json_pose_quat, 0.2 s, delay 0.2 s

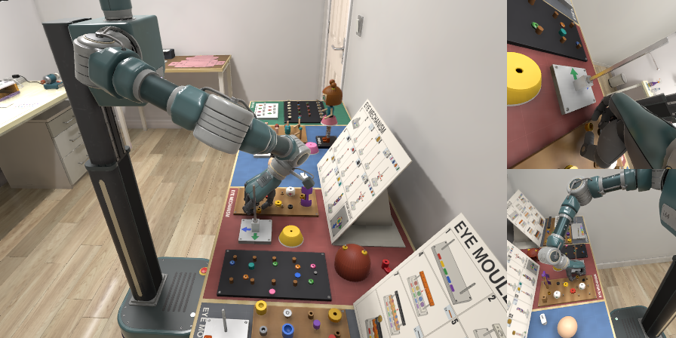R 406 -114 3, -16 21 -96, -81 -59 0, 11, tips 18 29 106, 18 66 108, 6 43 74, -10 40 66, -21 39 60. Base. Camera 473 -872 615, -8 85 -52, 100 8 -4
{"arm": {"position": [0.406, -0.114, 0.003], "rotation": [0.061, -0.884, 0.447, 0.119], "gripper": 0.011, "thumb": [0.018, 0.029, 0.106], "index": [0.018, 0.066, 0.108], "middle": [0.006, 0.043, 0.074], "ring": [-0.010, 0.040, 0.066], "little": [-0.021, 0.039, 0.060]}, "base": [0.000, 0.000, 0.000]}

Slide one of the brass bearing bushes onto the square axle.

{"arm": {"position": [0.406, -0.114, -0.003], "gripper": 0.010, "index": [0.017, 0.065, 0.107]}}
